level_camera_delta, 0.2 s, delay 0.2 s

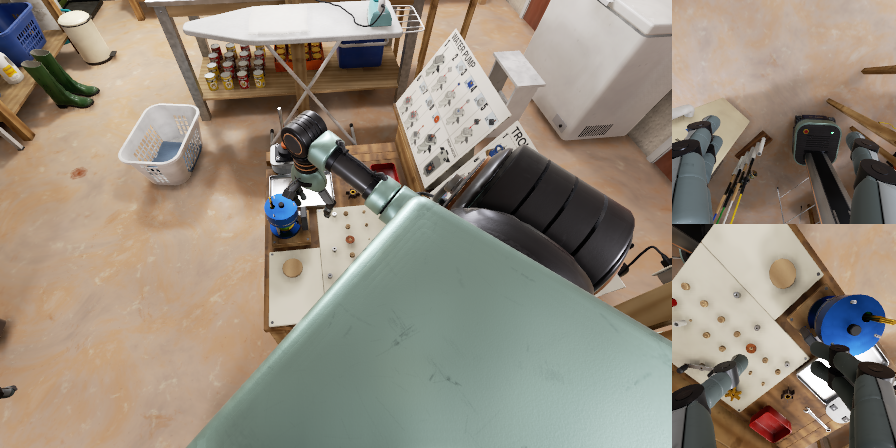R -61 656 486, 0 100 1, -84 0 54, 65, tips 0 -47 146, 12 35 147, -12 36 147. L -597 588 -8, 0 100 0, 64 0 77, 126, tips 0 75 145, 12 -74 147, -12 -74 147. Base. Head -50 57. Camera 1674, 0 84 54, 100 0 0

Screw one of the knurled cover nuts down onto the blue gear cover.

R555584476500499500470t500518500i500487500m500487500 L500500501 B500500500
